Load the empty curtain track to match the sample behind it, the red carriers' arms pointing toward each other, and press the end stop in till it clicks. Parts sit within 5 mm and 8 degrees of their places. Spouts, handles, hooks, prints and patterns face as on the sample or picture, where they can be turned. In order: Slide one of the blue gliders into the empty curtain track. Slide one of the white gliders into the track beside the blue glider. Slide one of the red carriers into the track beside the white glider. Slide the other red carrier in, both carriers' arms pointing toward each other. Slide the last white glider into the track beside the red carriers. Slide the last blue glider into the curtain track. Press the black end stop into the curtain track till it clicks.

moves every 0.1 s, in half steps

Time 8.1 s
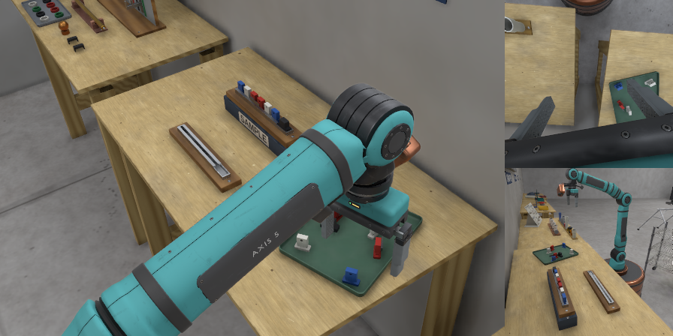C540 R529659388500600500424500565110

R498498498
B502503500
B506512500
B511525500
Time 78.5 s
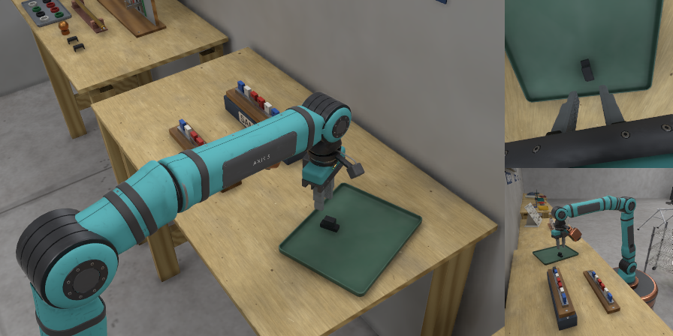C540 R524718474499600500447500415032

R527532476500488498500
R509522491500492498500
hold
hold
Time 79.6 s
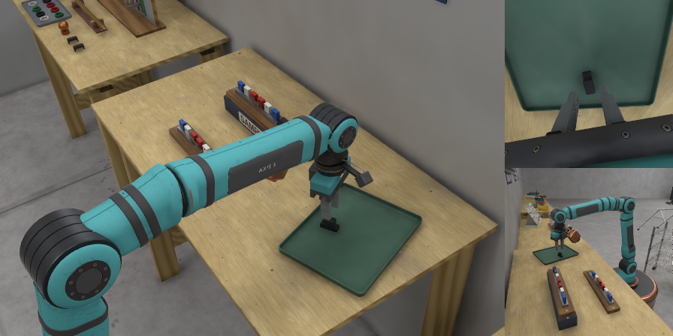C540 R526722472500600500451500413032

hold
R498512498
R498526498
R498540498
R498542498
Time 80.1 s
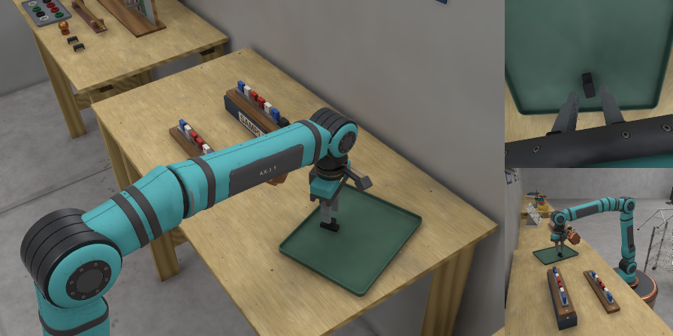C540 R526726472500600500451500413032

R498534500
R498524500
hold
R498502498
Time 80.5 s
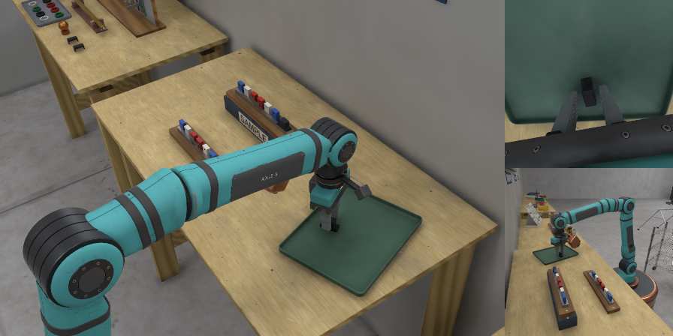C540 R526731472500600500451500413032

hold
R498498498500500500468
hold
hold
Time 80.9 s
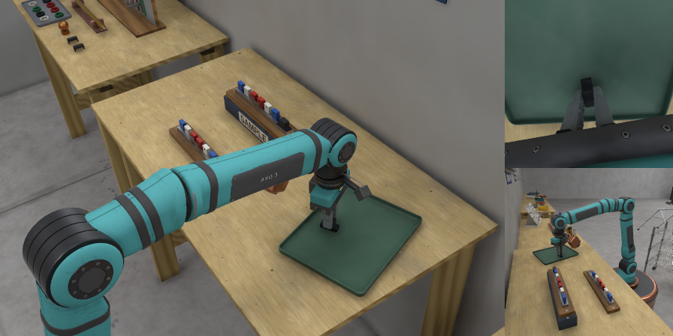C540 R526731472500600500451500413015

hold
R498488500
R496470501
R483452511500502500500
R460440528500506500500
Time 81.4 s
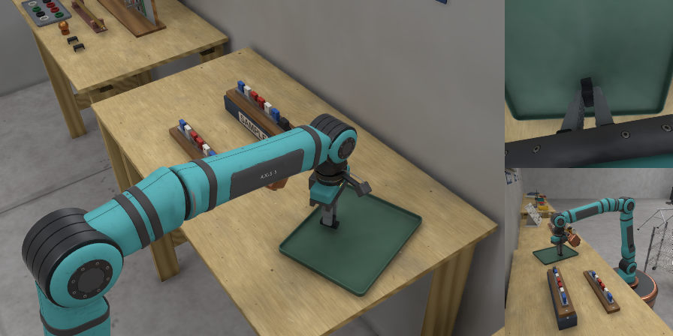C540 R525727472500600500451500413015

R434446548500510500500
R416458563500514500500
R405472569500518500500
R402484571500520500500
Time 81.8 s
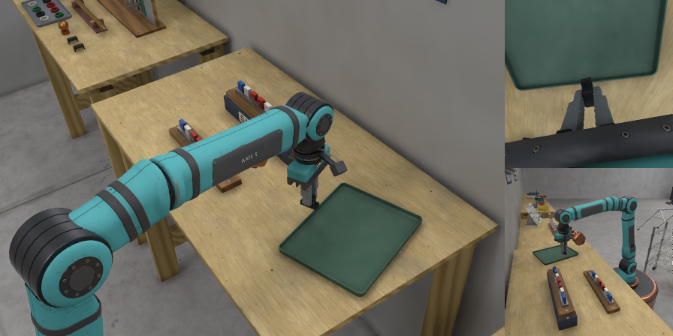C540 R513720482500600499444500417015

R402492571502520500500
R404496571502520502500
R404498573502520502500
R402498573500520502500
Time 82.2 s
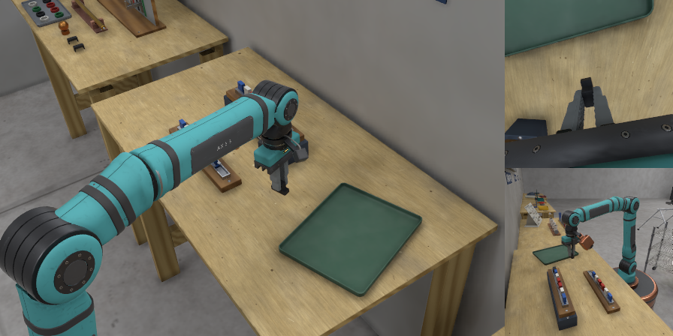C540 R496719494500600500434500425015

R402498573500520500500
R402498571500520500500
R404498571502520500500
R404498571502520502500
